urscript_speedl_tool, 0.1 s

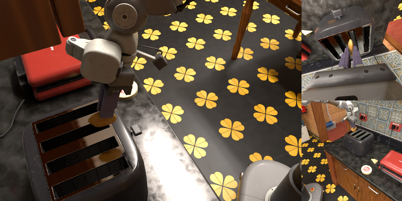R -99 461 383, -26 94 -21, 39 -10 -92, 13. Camera 758, 0 75 66, 100 0 0

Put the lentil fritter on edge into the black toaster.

speedl(in_tool([-0.049, 0.039, 0.091, 0.15, 0.13, -0.19]), a=5)
rq_move(226)
